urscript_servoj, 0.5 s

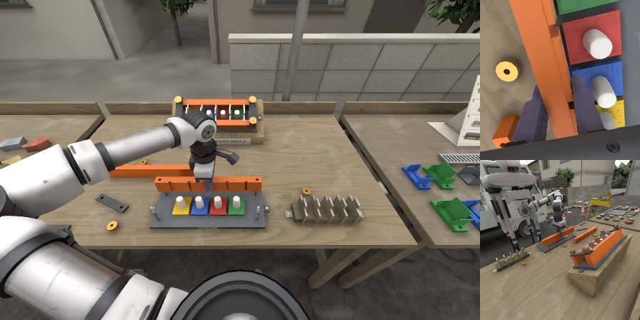R joints -76 106 91 123 77 81 44, 631 100 84, 0 1 -100, -100 0 0, 24. Torso joints 598. Base. Head 0 45. Camera 252 0 571, 71 0 -71, 0 -100 0
servoj([-1.3331, 1.8458, 1.5799, 2.1466, 1.3500, 1.4199, 0.7729])
rq_move(200)
set_torso([0.598])
set_base([0.000, 0.000, 0.0000])
set_head([0.0004, 0.7863])

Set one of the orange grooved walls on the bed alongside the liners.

servoj([-1.3309, 1.8349, 1.6014, 2.1524, 1.3725, 1.4066, 0.7674])
rq_move(221)
set_base([0.000, 0.000, 0.0001])
